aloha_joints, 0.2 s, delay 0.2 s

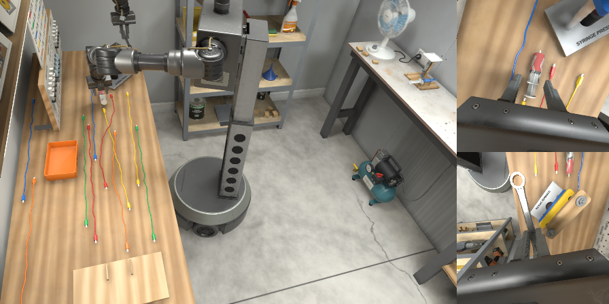R joints 114 28 -115 104 -72 17 47, 527 -223 1112, 0 -1 -100, 89 45 0, 13. L joints 86 5 -116 70 -45 3 -85, 611 9 917, 14 -29 -95, -89 -45 0, 46. Torso joints 839. Base. Camera 42 1392 2050, -6 -68 -73, -99 -4 12
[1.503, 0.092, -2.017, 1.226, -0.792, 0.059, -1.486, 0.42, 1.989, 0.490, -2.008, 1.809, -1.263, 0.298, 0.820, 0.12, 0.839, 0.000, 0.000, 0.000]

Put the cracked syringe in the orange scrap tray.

[1.474, -0.069, -2.084, 0.993, -0.877, 0.177, -1.523, 0.40, 1.989, 0.488, -2.007, 1.808, -1.264, 0.298, 0.822, 0.06, 0.839, 0.000, 0.000, 0.000]
